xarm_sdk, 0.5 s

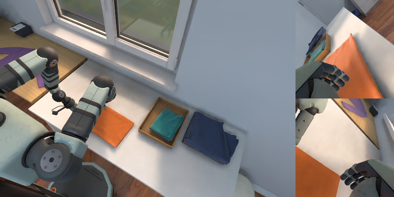R 491 44 79, 0 -7 -100, 33 94 -7, 47, tips 13 10 105, 17 69 105, 4 69 105, -11 70 102. L 353 89 72, 1 -6 -100, -26 96 -6, 47, tips 12 -10 105, 18 -69 105, 3 -69 105, -10 -70 102. Base. Camera 57 -481 1028, 55 25 -80, 50 -86 7
right.set_servo_cartesian([491.4, 43.6, 79.5, -176.1, 1.6, 160.8])
right.set_gripper_position(492)
right.move_thumb(12.8, 9.6, 104.7)
right.move_index(17.4, 68.9, 105.3)
right.move_middle(3.6, 68.8, 105.2)
right.move_ring(-10.7, 69.8, 102.3)
left.set_servo_cartesian([353.2, 88.9, 71.8, -176.4, -0.6, -164.7])
left.set_gripper_position(495)
left.move_thumb(12.2, -9.5, 104.5)
left.move_index(17.7, -69.1, 105.3)
left.move_middle(3.0, -69.0, 104.9)
left.move_ring(-10.5, -69.6, 101.9)
base.move(0.0, 0.0, 0.0)

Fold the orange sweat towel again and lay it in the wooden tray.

right.set_servo_cartesian([512.2, 84.1, 57.8, -173.5, 2.6, 176.7])
right.set_gripper_position(491)
right.move_thumb(13.1, 9.8, 104.7)
right.move_index(17.3, 68.2, 105.3)
right.move_middle(3.6, 68.2, 105.2)
right.move_ring(-10.7, 70.0, 102.3)
left.set_servo_cartesian([355.8, 90.1, 56.5, -174.2, 0.1, -177.6])
left.set_gripper_position(496)
left.move_thumb(12.3, -9.9, 104.5)
left.move_index(17.7, -68.5, 105.3)
left.move_middle(3.1, -68.3, 104.9)
left.move_ring(-10.4, -69.0, 101.9)
base.move(-0.1, -0.1, 0.0)
